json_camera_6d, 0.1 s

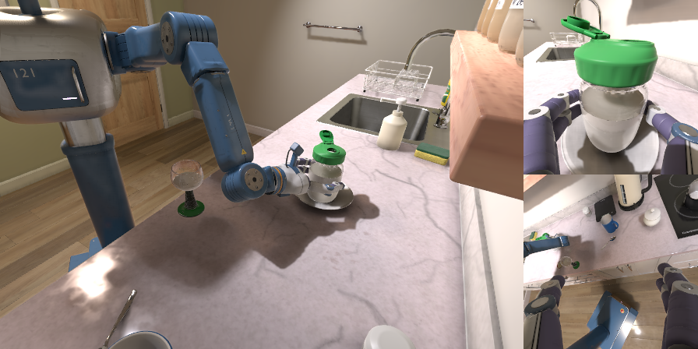R -546 -126 226, 62 71 32, -53 69 -50, 126, tips 0 -75 146, 12 74 147, -12 74 147. L 151 3 680, 79 -6 61, 56 47 -68, 81, tips 0 51 145, 12 -47 147, -12 -46 147. Camera 425, 4 -85 -53
{"right": {"position": [-0.546, -0.126, 0.226], "rotation": [0.578, -0.140, -0.804, -0.528, 0.687, -0.499], "gripper": 0.126, "thumb": [0.000, -0.075, 0.146], "index": [0.012, 0.074, 0.147], "middle": [-0.012, 0.074, 0.147]}, "left": {"position": [0.151, 0.003, 0.680], "rotation": [0.245, -0.880, -0.406, 0.559, 0.471, -0.683], "gripper": 0.081, "thumb": [0.000, 0.051, 0.145], "index": [0.012, -0.047, 0.147], "middle": [-0.012, -0.046, 0.147]}}

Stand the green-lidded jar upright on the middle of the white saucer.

{"right": {"position": [-0.546, -0.126, 0.226], "rotation": [0.578, -0.139, -0.804, -0.528, 0.687, -0.499], "gripper": 0.126, "thumb": [0.000, -0.075, 0.146], "index": [0.012, 0.074, 0.147], "middle": [-0.012, 0.074, 0.147]}, "left": {"position": [0.151, 0.003, 0.680], "rotation": [0.245, -0.880, -0.407, 0.559, 0.471, -0.682], "gripper": 0.087, "thumb": [0.000, 0.052, 0.145], "index": [0.012, -0.050, 0.147], "middle": [-0.012, -0.051, 0.147]}}
